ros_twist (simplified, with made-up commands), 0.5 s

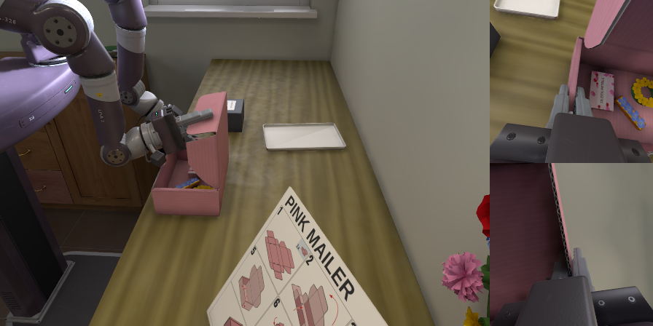R 537 -38 1011, 93 30 23, -24 0 97, 10. L 457 116 849, 71 1 -70, 1 -100 0, 13. Base. Camera 669 -759 1383, -6 82 -57, 100 6 -1

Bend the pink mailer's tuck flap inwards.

right_twist: {linear: {x: -0.001, y: -0.001, z: 0.001}, angular: {x: 0.02, y: 0.00, z: 0.00}}
right_gripper: {position: 0.007}
left_twist: {linear: {x: 0.000, y: 0.000, z: 0.000}, angular: {x: 0.00, y: 0.00, z: 0.00}}
left_gripper: {position: 0.000}
cmd_vel: {linear: {x: 0.000, y: 0.000}, angular: {z: 0.000}}
